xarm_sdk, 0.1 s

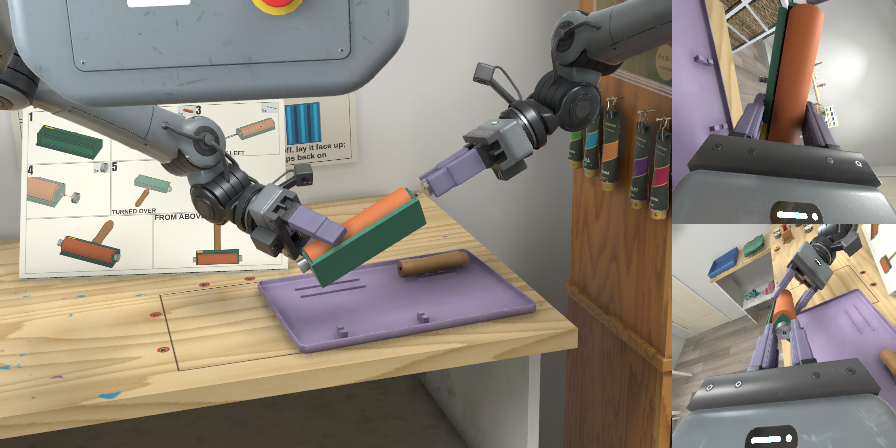R 359 -232 1041, -25 87 -42, 96 18 -21, 21. L 324 -103 970, -63 -75 -19, -53 23 81, 52. Base. Camera -947 -81 1444, 94 -1 -33, -3 -100 -4
right.set_servo_cartesian([358.9, -231.5, 1040.7, -153.4, -61.7, 76.6])
right.set_gripper_position(189)
left.set_servo_cartesian([324.5, -102.8, 970.0, 103.4, -33.3, -47.2])
left.set_gripper_position(467)
base.move(0.0, 0.0, 0.0)

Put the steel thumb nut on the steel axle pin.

right.set_servo_cartesian([356.3, -221.2, 1035.7, -153.5, -61.7, 76.6])
right.set_gripper_position(132)
left.set_servo_cartesian([324.7, -102.9, 970.7, 103.2, -33.4, -47.1])
left.set_gripper_position(110)
base.move(0.1, 0.0, 0.0)
